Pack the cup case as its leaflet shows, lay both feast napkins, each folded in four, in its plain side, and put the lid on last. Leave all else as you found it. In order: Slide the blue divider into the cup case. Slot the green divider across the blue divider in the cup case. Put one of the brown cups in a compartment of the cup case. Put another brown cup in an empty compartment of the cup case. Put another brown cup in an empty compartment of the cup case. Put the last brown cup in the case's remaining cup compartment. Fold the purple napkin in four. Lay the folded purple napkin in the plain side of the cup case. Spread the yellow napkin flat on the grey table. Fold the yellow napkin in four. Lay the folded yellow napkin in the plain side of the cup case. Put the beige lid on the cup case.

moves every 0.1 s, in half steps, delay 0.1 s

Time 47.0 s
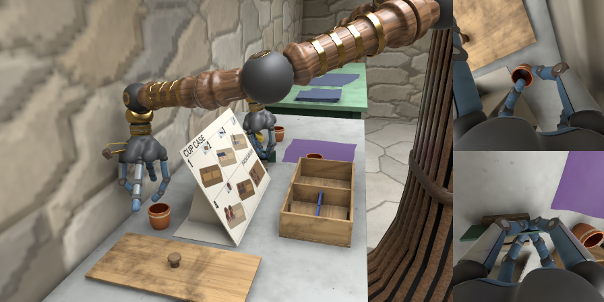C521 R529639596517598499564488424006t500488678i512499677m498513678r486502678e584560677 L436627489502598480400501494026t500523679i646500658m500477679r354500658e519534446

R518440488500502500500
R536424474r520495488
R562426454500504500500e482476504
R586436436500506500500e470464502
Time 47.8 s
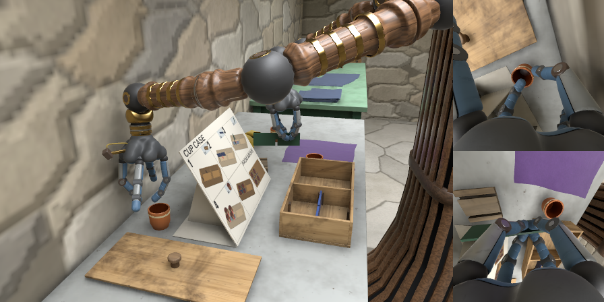C521 R552613578516599498560489420006t500488678i512499677m498513678r486502678e576551677 L436627489502598480400501494026t500523679i646500658m500477679r354500658e519534446

R582458408498506498500e420478436
R570466396498506498500t499513492i485505491m505481488r520493487e418498410
R556478384498506496500
R540492376500506498500
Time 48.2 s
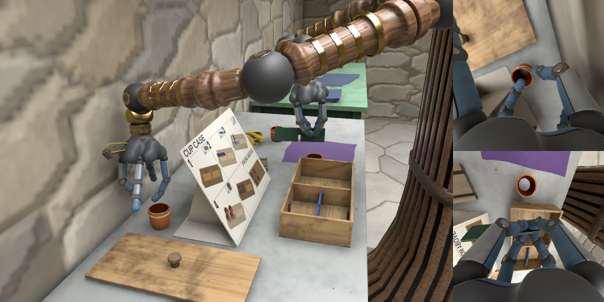C521 R567605562515599497556489418006t500488678i512499677m498513678r486502678e559547663 L436627489502598480400501494026t500523679i646500658m500477679r354500658e519534446

R522506374500506498500
R508516372498506500500t499514492i485506491m506481488r520492487
R498522374498506500500
R492526374498506500500t499514492r520491487e476514384
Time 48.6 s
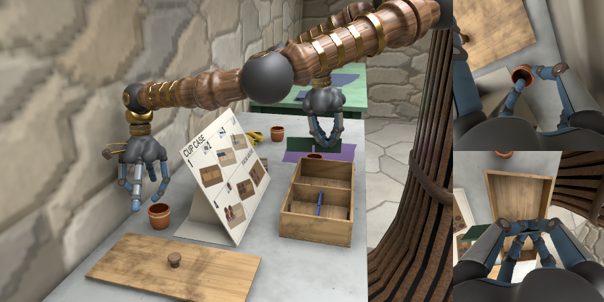C521 R574604531517599497552489415006t500488678i512499677m498513678r486502678e546553633 L436627489502598480400501494026t500523679i646500658m500477679r354500658e519534446

R490528374496506502500t499514492e482508388
R490528376496506502500t499514492e490506392
R490526382496506502500t499514491e496504398
R490526396496506502500t499514491m507482488e500502410
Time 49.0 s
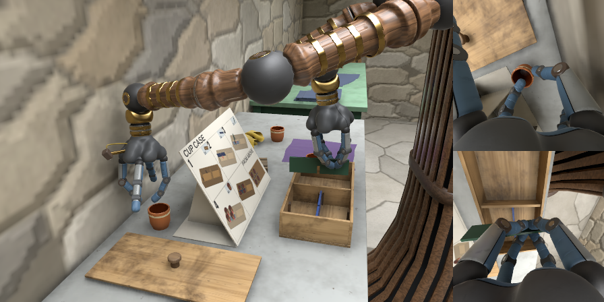C521 R572610503517598497548489413006t500488678i512499677m498513678r486502678e541555606 L436627489502598480400501494026t500523679i646500658m500477679r354500658e519534446

R492530434t499514491i485507491r520490487
R496530472t498514492
R498518496t498514492
Rt498514492
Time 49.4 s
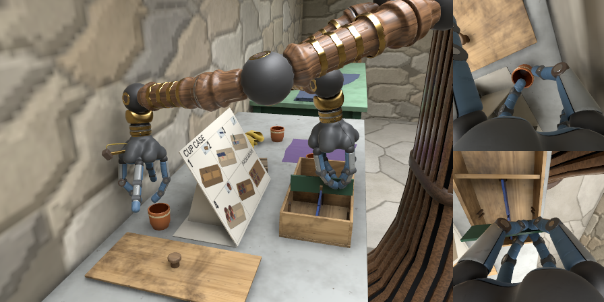C521 R571617487517598496546488412006t500488678i512499677m499513678r486502678e542557592 L436627489502598480400501494026t500523679i646500658m500477679r354500658e519534446

Rt498514492i486507491
Rt498514492r520489487
Rt498514491
Rt498514491
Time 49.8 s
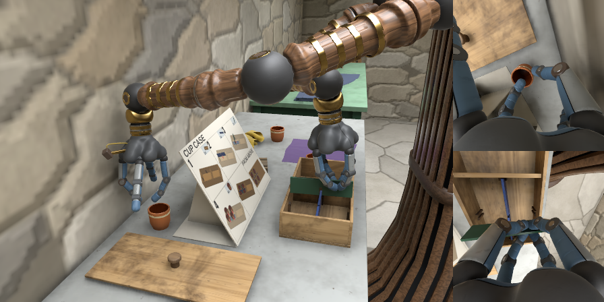C521 R571617487517598495546487412006t500488678i512499677m499513678r486502678e542557593 L436627489502598480400501494026t500523679i646500658m500477679r354500658e519534446

Rt498514491i486508491m508482489
Rt498514492
Rt498514492
R502500502t498514492r520488487
Rt498514492
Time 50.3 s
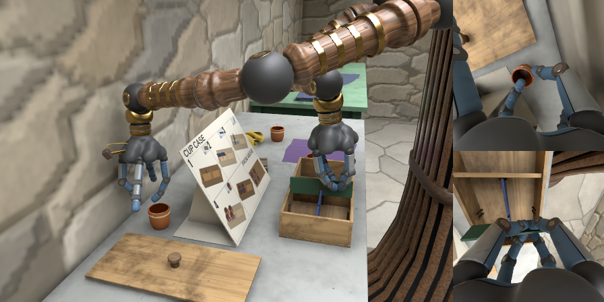C521 R571618487516598495546487412006t500488678i512499677m499513678r487501678e542557593 L436627489502598480400501494026t500523679i646500658m500477679r354500658e519534446

Rt498514492
R502500502502504504500t498514492
R502506502506506512500t498514491i486509492
R502510502506506516500t498514491
R504512500504504514500t498514491
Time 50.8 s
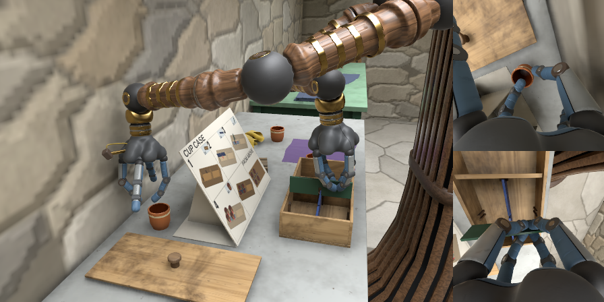C521 R570618487513599496544491411006t500488678i512499677m499513678r486501678e542557591 L436627489502598480400501494026t500523679i646500658m500477679r354500658e519534446

R504512500502502510500t498514492m509482489
R504512502502500504500t498514492
R504510502500500498500t498514492
R502504502498500492500t498514491
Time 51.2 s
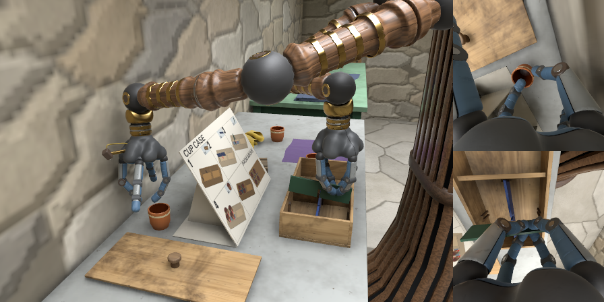C521 R570622487506600499543496410006t500488678i512499677m499513678r487501678e542557589 L436627489502598480400501494026t500523679i646500658m500477679r354500658e519534446

R500502502496500490500t498514491
R500506502496500490500t498515491
R500514502498500492500t498514492
R500518502t498514492
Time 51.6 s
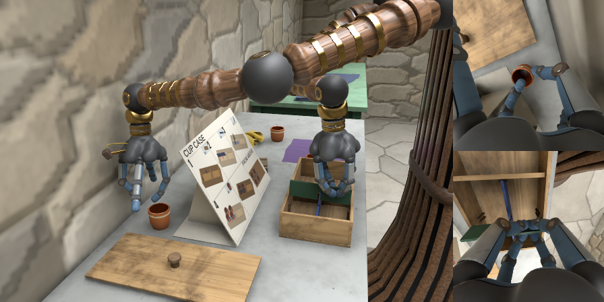C521 R570623487512599497543492410006t500488678i512499677m499513678r487501678e543559592 L436627489502598480400501494026t500523679i646500658m500477679r354500658e519534446

R500522502t498514491i486510491
R500524500t498515491
R502524500t498515491
R500528502t497514492m509481488e504506504
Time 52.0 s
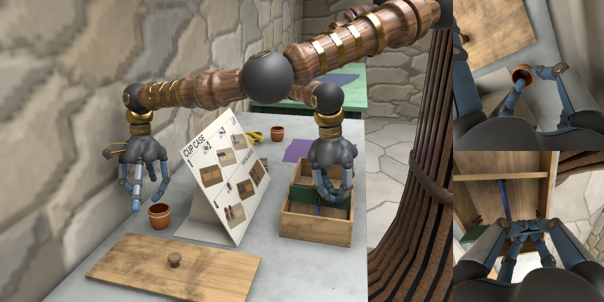C521 R570628487514599496543491410006t500488678i512500677m499514678r487502678e545561592 L436627489502598480400501494026t500523679i646500658m500477679r354500658e519534446

R500534504t500512492i483500489m501480487r519498488e504508504
R500542504e508514504
R502540502
hold
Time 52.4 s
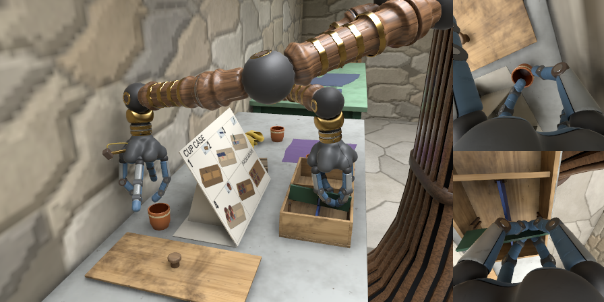C521 R570631487514599496543491410005t500489677i511499676m498514678r487504677e545562592 L436627489502598480400501494026t500523679i646500658m500477679r354500658e519534446

hold
hold
hold
R500510500498498500500
R500508498
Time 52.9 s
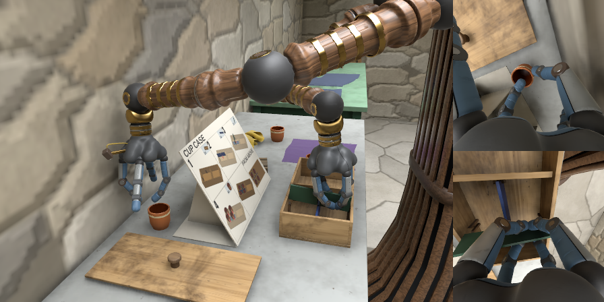C521 R570633487514599496542491410006t500489677i511498676m498514678r488504677e546563593 L436627489502598480400501494026t500523679i646500658m500477679r354500658e519534446

hold
R500508496
R500508500
R502510504
R502510506
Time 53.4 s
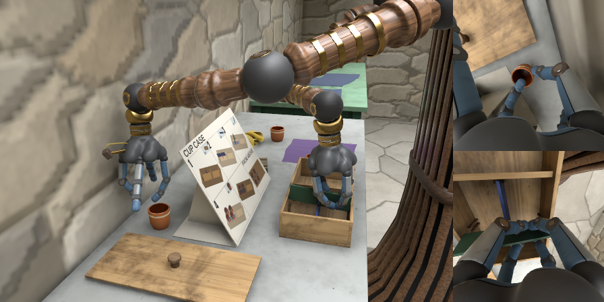C521 R570633487514599496543490410006t500488677i511498676m498513678r488503677e546563593 L436627489502598480400501494026t500523679i646500658m500477679r354500658e519534446

R504510508500498500500
hold
hold
R502512502
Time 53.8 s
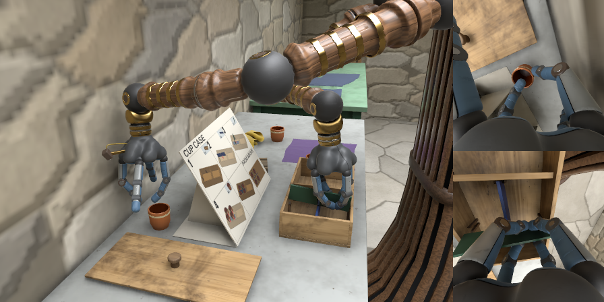C521 R570633487514599495543490411006t500489677i511499676m498514678r487504677e546563594 L436627489502598480400501494026t500523679i646500658m500477679r354500658e519534446

R502514500
R502514500
hold
hold
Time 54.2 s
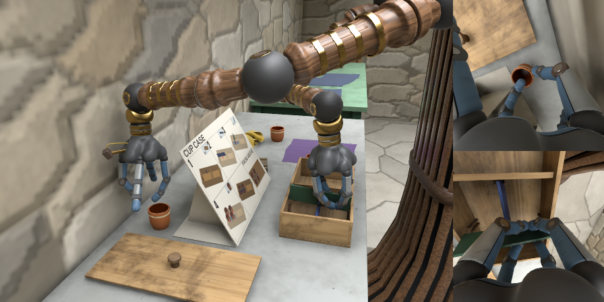C521 R570633487514599495543490411006t500489677i511499676m498514678r488504677e546563593 L436626489502598480400500494026t500523679i646500658m500477679r354500658e519534446

R500510498
R500508496502500502500
R500508494
hold
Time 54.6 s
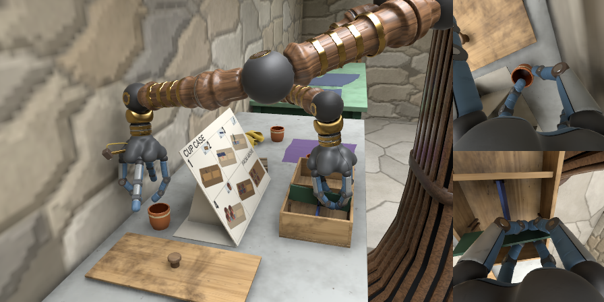C521 R570633487514599496543491410006t500488677i511498676m498514678r488503677e546563592 L436627489502598480400501494026t500523679i646500658m500477679r354500658e519534446

R500510500
R502510504
R504510510
R504510512
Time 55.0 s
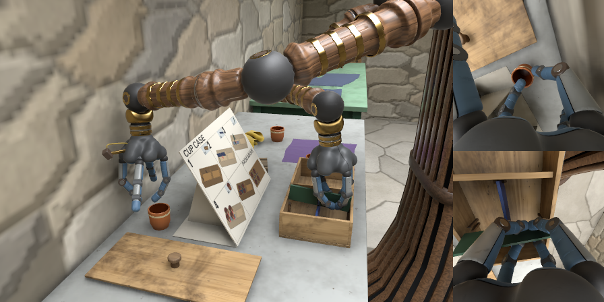C521 R570633487513599496543491410006t500488677i511499676m498514678r487504677e546563592 L436627489502598480400501494026t500523679i646500658m500477679r354500658e519534446

hold
hold
R504512504
R502516500
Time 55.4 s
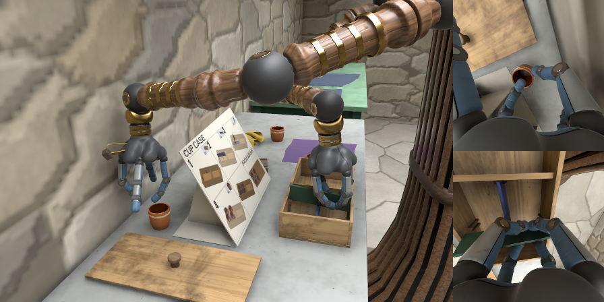C521 R570633487513599496543490410006t500489676i511499676m497514678r487504677e546563593 L436627489502598480400501494026t500523679i646500658m500477679r354500658e519534446

hold
hold
R502514502
hold
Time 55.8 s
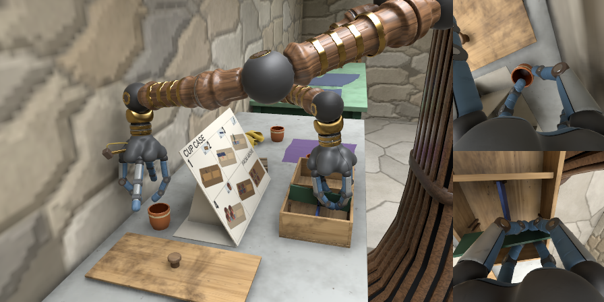C521 R570633487513599496543490410006t500489676i511499676m498514678r487504677e546563593 L436627489502598480400501494026t500523679i646500658m500477679r354500658e519534446

hold
R502508502
R502502502500500498500t500509495i488501493m502485491r514497492
Rt500503499i496500498m501495498r505499498
Rt500499500i501500500m500501500r499500500
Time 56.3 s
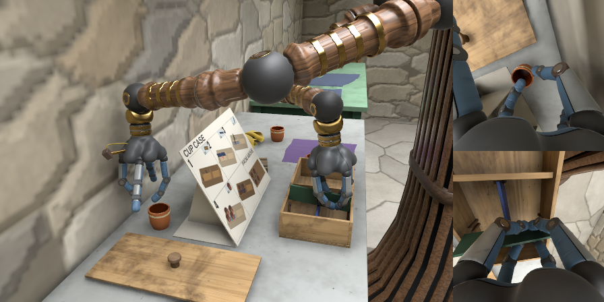C521 R570633487514599496543490410006t500489677i511499676m498514678r487504677e546563593 L436627489502598480400501494026t500523679i646500658m500477679r354500658e519534446

Rm500501500
Rt500499499i501500499m500501499r499500499
R502500502t500498499i502500499m500501499r499500499
Rt500497499m500502499r497500499
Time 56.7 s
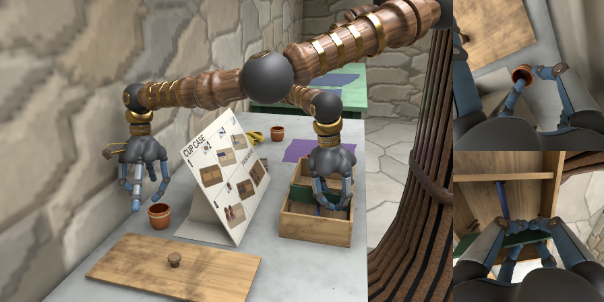C521 R570633487514599496543490410011t500486677i513499676m497517678r485504678e546563593 L436627489502598480400501494026t500523679i646500658m500477679r354500658e519534446

Rm500502500
Rm500502500
Rt500498501i502501501m501501500r498498501
R502498502t500497502i504501503m502501501r498497502
R504488502t500497502i505501503m502501501
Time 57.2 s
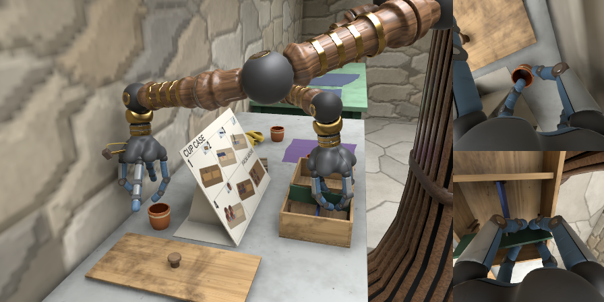C521 R570633487514599496543490410017t500483677i515499676m498519678r482503677e546563593 L436627489502598480400501494026t500523679i646500658m500477679r354500658e519534446

R504478500t500497502r498498501
R504474500
R504476502t500499500
R504484502
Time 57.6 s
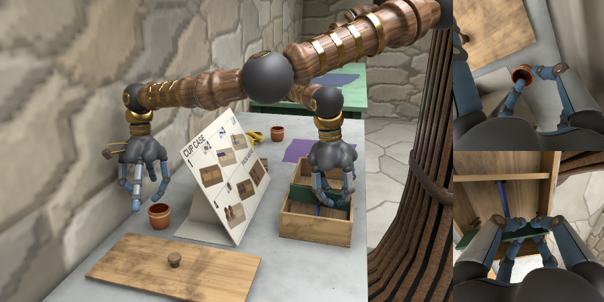C521 R570629487514599496543490410021t500480679i519500678m499520679r479501679e545562593 L436627489502598480400501494026t500523679i646500658m500477679r354500658e519534446

Ri501500500
Rr500499500
hold
hold
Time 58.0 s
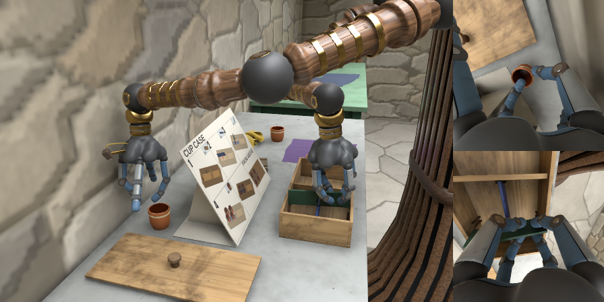C521 R570628487514599496543490410021t500480678i520500678m500520679r479500679e545561593 L436627489502598480400501494026t500523679i646500658m500477679r354500658e519534446

hold
hold
hold
R502496502500498502500e494490498
R504490502500496502500
